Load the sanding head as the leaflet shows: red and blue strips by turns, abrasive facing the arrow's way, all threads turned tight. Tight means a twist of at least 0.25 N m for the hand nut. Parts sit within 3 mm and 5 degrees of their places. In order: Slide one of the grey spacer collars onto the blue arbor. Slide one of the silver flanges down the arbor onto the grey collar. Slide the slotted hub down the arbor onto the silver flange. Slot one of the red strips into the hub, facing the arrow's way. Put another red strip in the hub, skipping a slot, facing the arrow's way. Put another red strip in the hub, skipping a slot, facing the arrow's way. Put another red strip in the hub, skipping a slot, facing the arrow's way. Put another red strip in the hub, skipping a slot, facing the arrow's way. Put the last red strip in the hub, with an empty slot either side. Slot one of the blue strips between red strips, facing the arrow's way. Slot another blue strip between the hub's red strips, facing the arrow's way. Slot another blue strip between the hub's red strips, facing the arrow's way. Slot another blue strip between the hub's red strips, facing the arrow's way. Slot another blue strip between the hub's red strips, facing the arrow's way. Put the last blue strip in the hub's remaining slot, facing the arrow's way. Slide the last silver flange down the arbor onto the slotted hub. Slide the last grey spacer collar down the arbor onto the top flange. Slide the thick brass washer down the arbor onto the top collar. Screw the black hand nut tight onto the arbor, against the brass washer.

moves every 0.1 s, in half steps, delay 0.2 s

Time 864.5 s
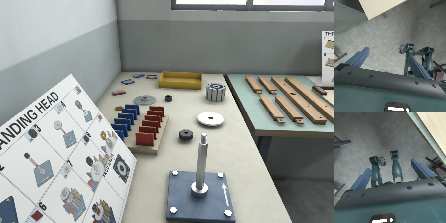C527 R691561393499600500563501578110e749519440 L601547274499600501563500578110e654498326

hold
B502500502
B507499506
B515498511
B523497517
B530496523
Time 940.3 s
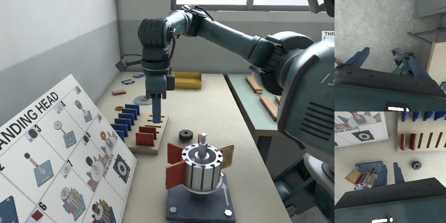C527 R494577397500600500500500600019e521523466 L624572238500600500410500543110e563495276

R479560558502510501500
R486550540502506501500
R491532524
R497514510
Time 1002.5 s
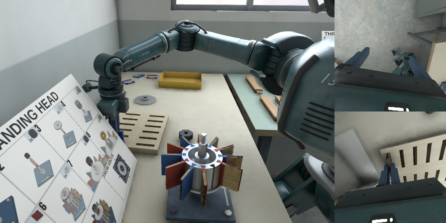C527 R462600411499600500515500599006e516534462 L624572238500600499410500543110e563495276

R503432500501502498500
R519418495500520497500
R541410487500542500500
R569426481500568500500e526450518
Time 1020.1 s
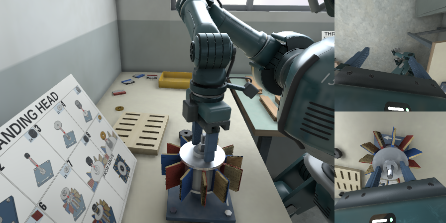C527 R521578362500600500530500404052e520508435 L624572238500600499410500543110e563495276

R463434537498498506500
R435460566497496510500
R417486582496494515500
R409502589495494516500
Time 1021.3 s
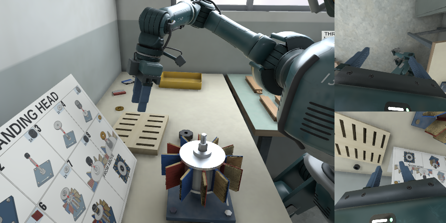C527 R477573406475596490539500408049e529521477 L624572238500600500410500543110e563495276

R417550582494494513500
R417552582494496513500e510534523
R419554579493496515500
R422554576493496515500
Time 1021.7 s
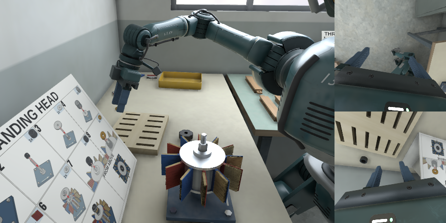C527 R458584425466593484542500409049e532531485 L624572238500600500410500543110e563495276

R429552566494496513500
R442542553496496512500
R460528537497498508500
R474516523498500506500
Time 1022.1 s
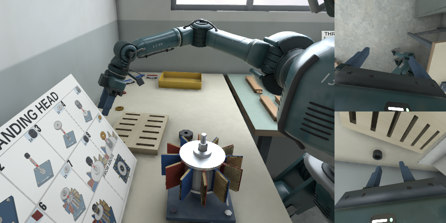C527 R443594439459589479545500411049e531537486 L624572238500600500410500543110e563495276

R487508510
R496502502500500500500
hold
hold
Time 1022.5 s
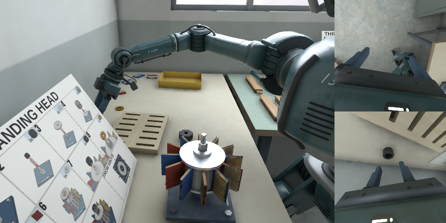C527 R437599445455587477546500411049e530541486 L624572238500600500410500543110e563495276

hold
R501514498
R501528498
R500532500
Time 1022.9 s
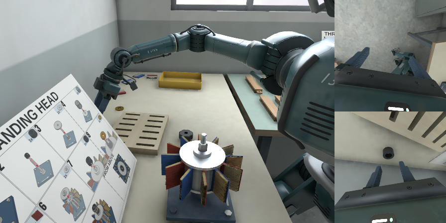C527 R437600445456587477546500411049e530541485 L624572238500600500410500543110e563495276

R500528500
R500526500
R500524500
R500524500
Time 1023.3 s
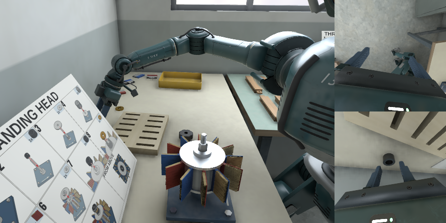C527 R437606445456587477546500411049e530543485 L624572238500600499410500543110e563495276

R500520500500500500470
R500512500
hold
hold
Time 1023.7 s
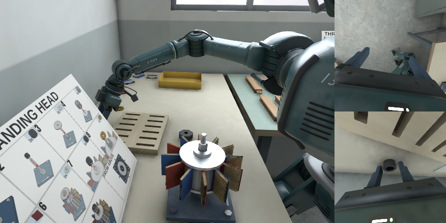C527 R437610445456587477546500411041e529545485 L624572238500600499410500543110e563495276

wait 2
R501498498
R505484491500498500500
R512470482499494502500
R532462454499486502500
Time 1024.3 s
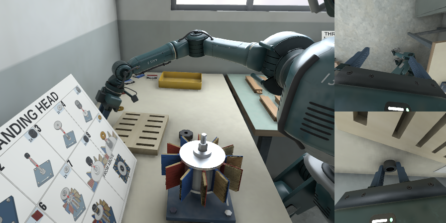C527 R437610445456587477546500411033e529546485 L624572238500600499410500543110e563495276

R551458426500478500500e509474507
R566454407501474498500e509468505
R574452398500470497500
R578450393498468499500
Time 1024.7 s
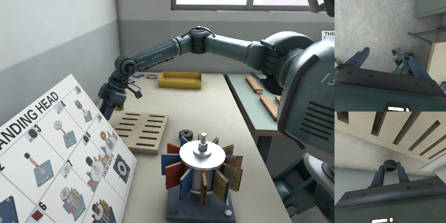C527 R444603435457586473554501416033e531542487 L624572238500600499410500543110e563495276

R580448393498468499500
R585448397498468499500
R589446402498468499500e492470484
R597448411498468499500e496468486
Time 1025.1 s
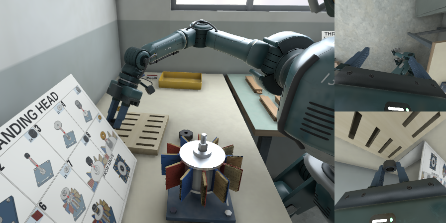C527 R463590410466587463574501433033e531535485 L624572238500600499410500543110e563495276

R603448416500468500500e494470485
R608448425500468500500e495470483
R613448429500468497500e495468481
R614450435500468497500e493468477
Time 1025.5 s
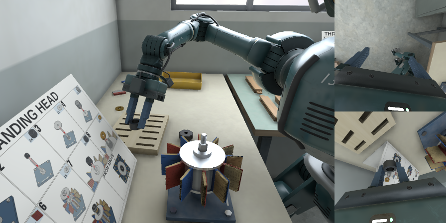C527 R482580393474586457587501450033e530530483 L624572238500600499410500543110e563495276

R612450436498468499500e491466473
R605454443498472499500
R588460450498476499500
R564470464498482499500
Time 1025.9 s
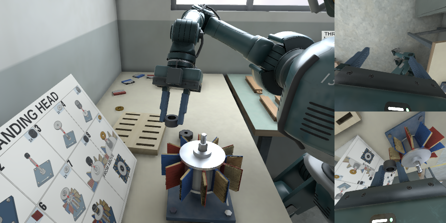C527 R507569378486587452596501472033e529523478 L624572238500600499410500543110e563495276

R542482477498488499500
R520490488
R504496495500498500500
hold
